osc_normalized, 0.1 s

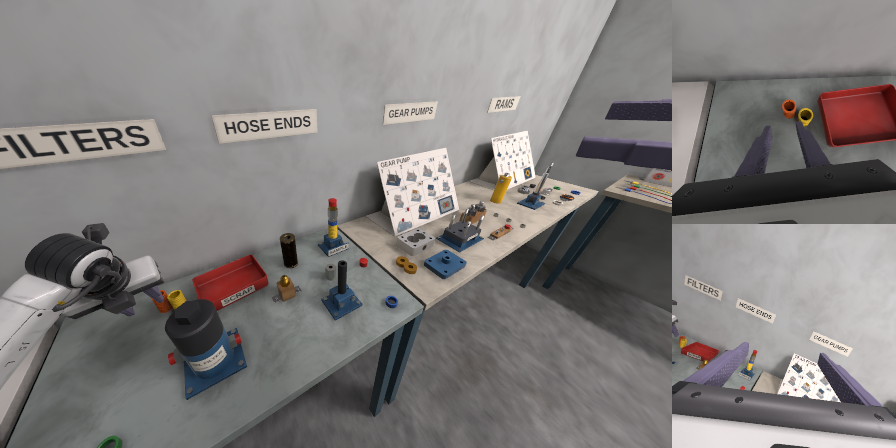R 386 -476 1274, 91 40 -7, 40 -88 25, 128. L 593 319 898, 47 20 -86, 42 -91 2, 44. Base. Camera 156 -23 1329, 82 -21 -54, -25 -97 0

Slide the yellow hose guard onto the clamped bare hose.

[0.000, 0.000, 0.000, 0.000, 0.000, 0.000, -1.00, 0.041, -0.040, 0.004, -0.003, 0.014, 0.106, 0.31, 0.000, 0.000, 0.000]
